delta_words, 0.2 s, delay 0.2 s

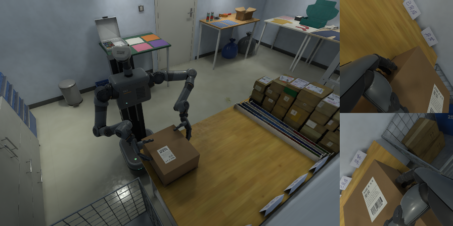R -126 933 661, 95 28 13, -7 60 -80, 96, tips 17 -13 122, 29 106 123, 6 107 125, -18 107 121. L 76 936 786, -54 28 -80, -74 -60 29, 96, tips 16 12 122, 29 -106 123, 6 -106 124, -18 -107 121. Base. Camera 1103, 0 68 73, 100 0 0

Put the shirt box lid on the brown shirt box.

R right 1 down 12 away 1 tipright 1t500500500i500500500m500495501r501499500 L left 1 down 12 near 1 tipaway 0t500500500i500500500m500504502r500499500 B500500500
